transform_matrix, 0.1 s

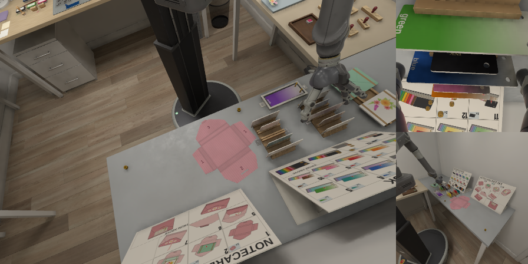R 677 -42 854, 45 -30 -84, 56 83 0, 152, tips 0 -91 176, 30 125 157, 0 88 178, -30 125 157. Base. Camera 562 -574 1516, -35 26 -90, 81 57 -16
matrix: -0.696 0.561 0.448 0.677 0.472 0.828 -0.303 -0.042 -0.540 0.001 -0.841 0.854; gripper: 0.152; thumb: 0.000 -0.091 0.176; index: 0.030 0.125 0.157; middle: 0.000 0.088 0.178; ring: -0.030 0.125 0.157
base: 0.000 0.000 0.000

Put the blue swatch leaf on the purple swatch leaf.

matrix: -0.674 0.554 0.488 0.677 0.448 0.832 -0.326 -0.042 -0.587 -0.001 -0.810 0.844
